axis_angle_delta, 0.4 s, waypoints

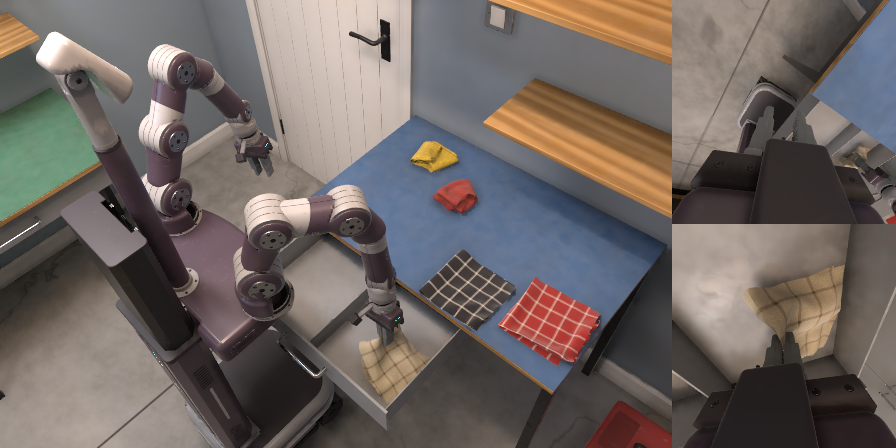R 264 -377 709, -14 -18 -97, 1 -98 18, 7. L 366 205 894, 8 -12 -99, 42 -90 14, 30. Base. Camera -265 -894 2066, 41 51 -76, 71 -70 -9

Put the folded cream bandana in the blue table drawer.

right position: 0.0 2.5 -2.4; rotation: 0.60 -0.79 0.08 0.2; gripper: 0.7
left position: 0.0 0.0 0.0; rotation: -1.00 -0.06 0.02 0.1
